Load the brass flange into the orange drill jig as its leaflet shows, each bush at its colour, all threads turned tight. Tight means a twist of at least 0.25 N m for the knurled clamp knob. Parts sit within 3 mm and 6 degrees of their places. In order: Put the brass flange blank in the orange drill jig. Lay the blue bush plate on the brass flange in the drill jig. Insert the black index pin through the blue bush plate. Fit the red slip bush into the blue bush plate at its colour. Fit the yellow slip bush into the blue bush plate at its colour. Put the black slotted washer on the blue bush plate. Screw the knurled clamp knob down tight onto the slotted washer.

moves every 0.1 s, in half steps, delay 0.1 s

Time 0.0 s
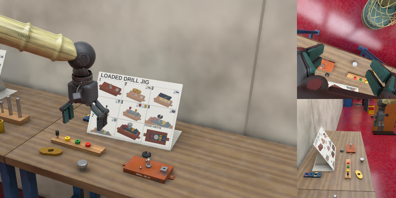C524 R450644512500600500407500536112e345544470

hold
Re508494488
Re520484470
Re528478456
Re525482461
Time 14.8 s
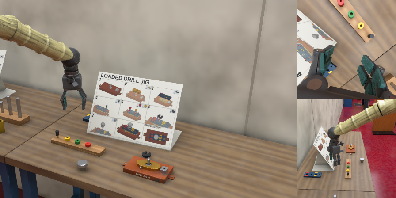C524 R414684635501600499400501495074e353569548

R490518603499522497500
R512522603500526496500
R538524596500528496500
R559522586500530496500e550592559
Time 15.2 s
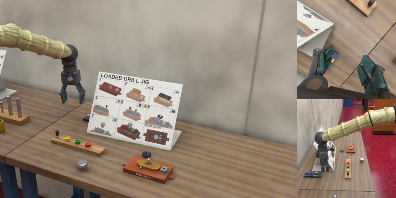C524 R411688657503600498401504514074e352586561

R578524571503530495500e562590552
R582530560503526495500e571588541
R567544541502520497500e560576532
R543558523503512499500e538558522
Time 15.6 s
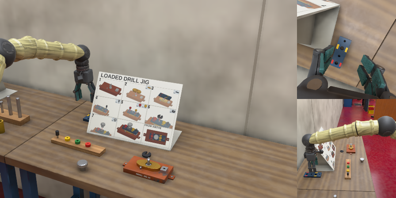C524 R426693674506600496407507535074e365607573

R521550509
R508530503
R503512499
hold
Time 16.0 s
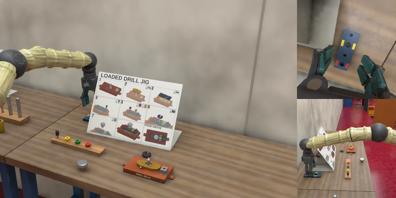C524 R431704677506600497409507540074e371616577

hold
hold
hold
hold
R503508499
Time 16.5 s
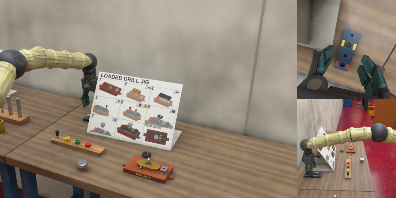C524 R431704677506600497409507540074e371616577

R506520499501502498500
R507536497
R504544498
R503538499
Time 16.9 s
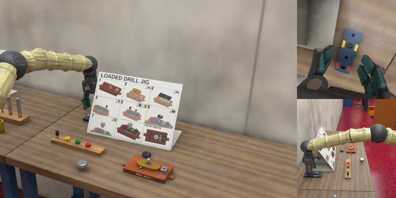C524 R432709677507600497409507541074e371618577

R500526500
R498512499
hold
hold
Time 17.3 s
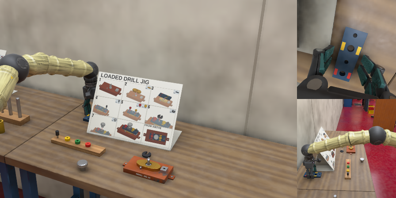C524 R433715677507600497409507541074e372621578

R500498500500500500460
R500500500500500500460
R500500500500500500460
R498498499500500500460
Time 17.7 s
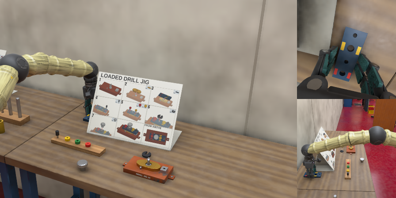C524 R433715677507600498409507541050e372621578

R498498499500500500490
R498498499500500500490
R498498499500500500490
hold
hold
hold
R500498500
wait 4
R500488500
R498472499
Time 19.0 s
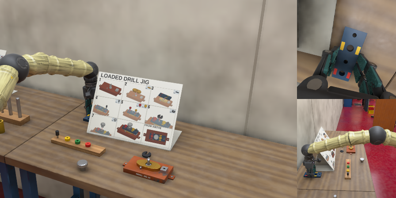C524 R433715677507600498409507541050e372620578

R498446499
R495422497
R487400491500498500500
R473396483500496500500e471438479
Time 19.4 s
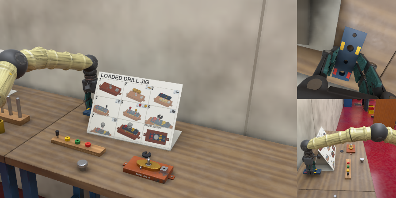C524 R432703676507600498409507541050e372616577

R448428462499488502500e444428473
R426464441498480503500
R432480425498474503500
R450478418498468503500
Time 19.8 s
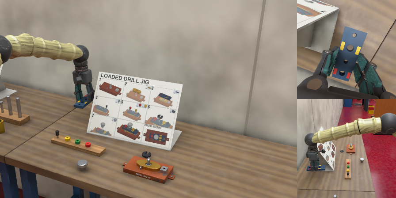C524 R420691667505600498405505530050e361599570

R474478419500466504500
R488478423500466504500
R497476427498466503500e499442454
R504476427498466503500
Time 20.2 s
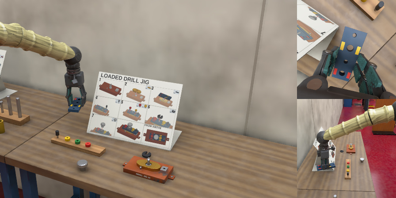C524 R415688650503600500400503505050e354581559

R514478426498466503500
R524478425499466502500
R537482421501466503500
R545484419501468503500e547452449
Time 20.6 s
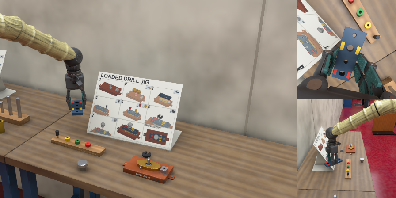C524 R419684633501600500402501478050e358569548

R557488415499468502500
R564494415498468499500
R570496417498470499500
R575498420500474500500
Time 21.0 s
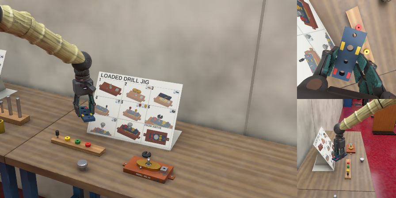C524 R432683615500600501411501455050e370559536

R579500422500476500500e568482458
R580502423498476499500
R580504428498478499500
R582504429498480499500
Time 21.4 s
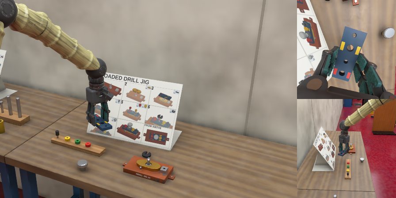C524 R450685598500600500421500438050e386555525

R584506428498480499500
R585506431500480500500e569502456
R582504432500480500500
R583504430501482498500
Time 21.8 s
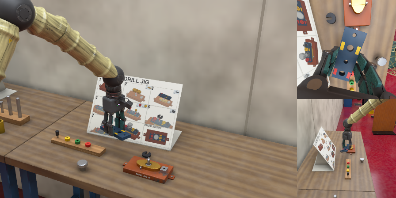C524 R469687583500600500432500427050e402554515

R582504432505482496500
R585506431506480494500
R585506431506480494500e561508442
R581506433505480496500
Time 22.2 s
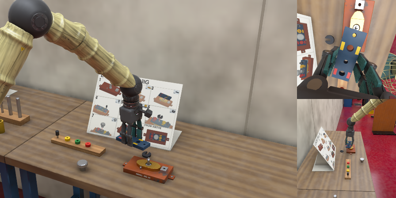C524 R488690568502600504444504417050e418555502

R571510441502482497500
R559514450500484496500
R536516471500488496500
R514514485501492498500
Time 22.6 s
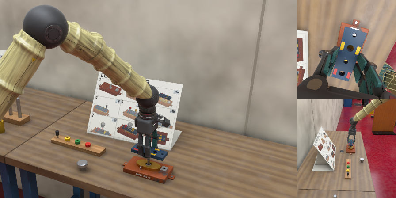C524 R503694556503600506456507411050e431559491

R500504496
hold
hold
hold
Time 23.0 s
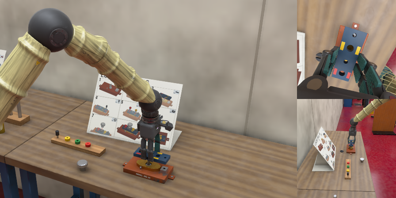C524 R504696554503600507458507410050e433560489

hold
hold
R500494500
hold
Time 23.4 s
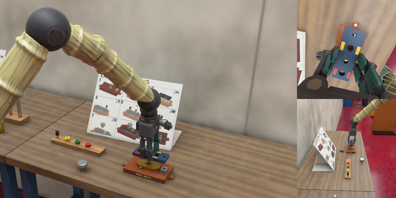C524 R504696555503600507458507410050e433560489

R500494500498498499500
R496492500
hold
hold
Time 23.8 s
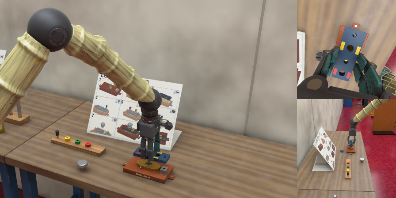C524 R504696555503600506459507409050e433560490

R496498500
R497508501
R500514500
R498514499
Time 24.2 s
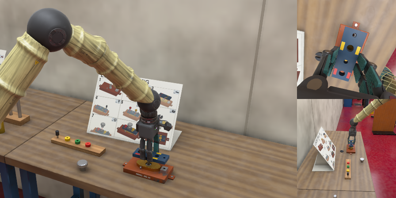C524 R504698555503600506459507409050e434561490

R496512500
R496512500
R496512500
R497512498
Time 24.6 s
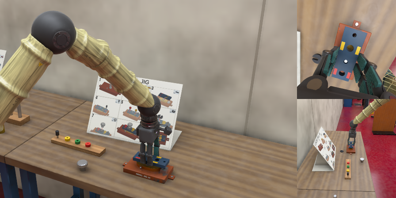C524 R504702555503600506459507409050e435563491

R497512498
R496510500
R496502500
hold
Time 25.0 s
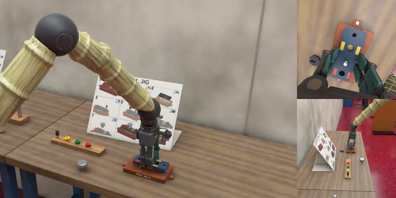C524 R504706555503600506459507409050e437564493

R496494500501500498500
hold
R496498500500500500512
hold
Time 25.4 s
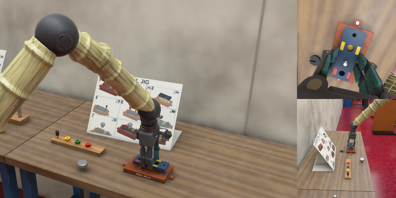C524 R504706555503600506459507409050e437564492

hold
hold
R501500498
hold
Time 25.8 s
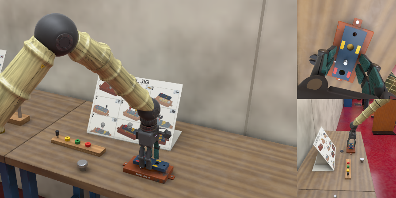C524 R503706555503600506459507409062e438564492

hold
hold
R497488501
R497476501
R498462499500502500500
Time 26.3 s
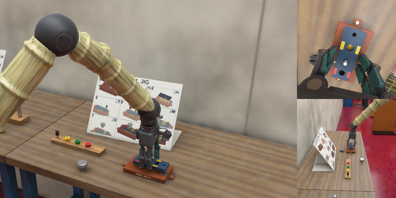C524 R504705555503600506459507409062e437564492

R493452500500504500472e472476496
R471450515500516500500
R446458529499530502500
R424472541494540506500
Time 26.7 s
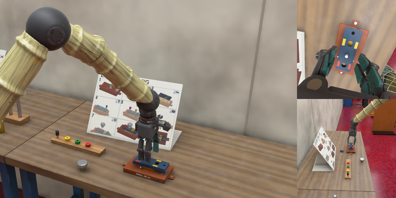C524 R501696556503600507454507412048e431559492

R411486545488544507500
R409498549491546506500
R408500550498546503500e416490567
R408498547500546500500
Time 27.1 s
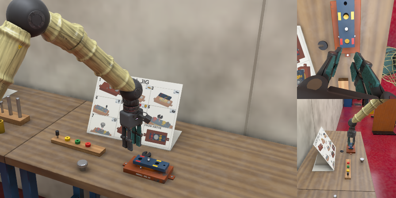C524 R483692566501600500427501431034e414555507

R405498548500546500500
R406498549502544501500
R409500549501544503500e411500550
R409500549501546503500
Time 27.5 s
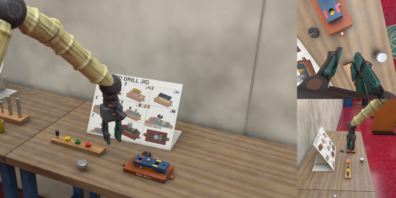C524 R463692576501600500408501460034e394553519

R408498550500546500500
R408498550500546500500
R409498549502544501500e405514536
R408500547502544501500e402518534
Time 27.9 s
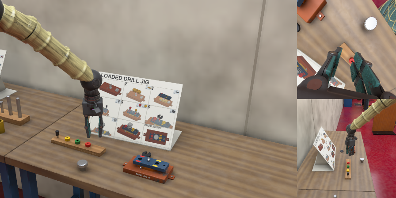C524 R443692587501600500400501495034e372555530

R409500549502544501500e401522531
R409498549501546503500
R409500549501546503500
R409500549500544500500e436514507
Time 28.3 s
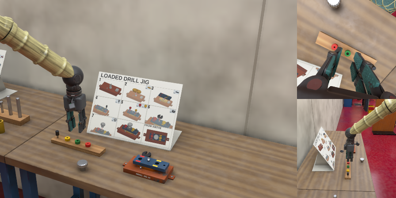C524 R422692598501600500404501530034e349560537

R410502547500544500500e468500494
R424508541502542501500e488496492
R441514533502538501500e497498498
R461518520501528503500e506500502
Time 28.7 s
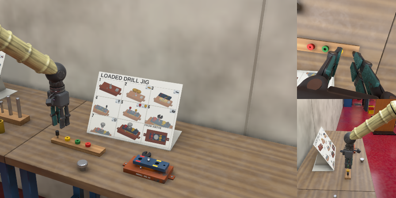C524 R404693608501600500420501559034e339562537

R480516509501516503500e509502504
R493510503502508501500e509500501
hold
hold
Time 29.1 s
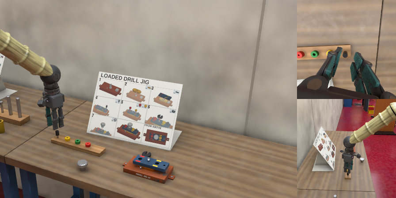C524 R398697611500600500429500571034e339562538

hold
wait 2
R503500499
hold
hold
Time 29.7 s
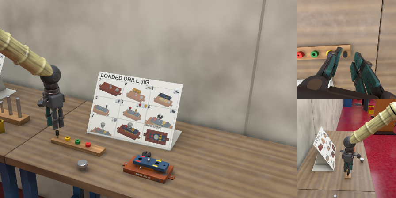C524 R398697611500600500429500571034e340562538

hold
R503508499e512500503
R506520499e526502507
R506536499e536504511
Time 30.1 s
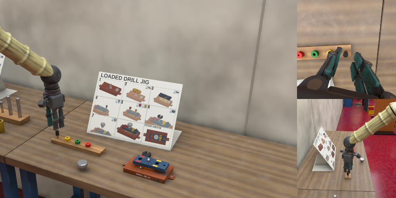C524 R399697611500600500429500571034e341562538

R503544499e532510516
R500538500e520512517
R497526501e509510513
R498512499e504506505
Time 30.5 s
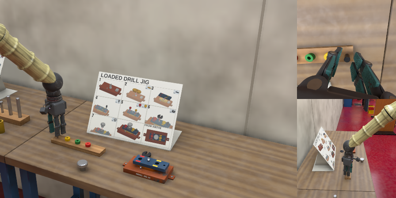C524 R400706611500600500429500571034e347564542

Re502502501
hold
R498500499500500500466
hold
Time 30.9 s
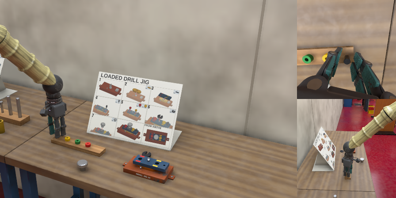C524 R399707611500600500429500571034e348564542

hold
R500498500
hold
hold
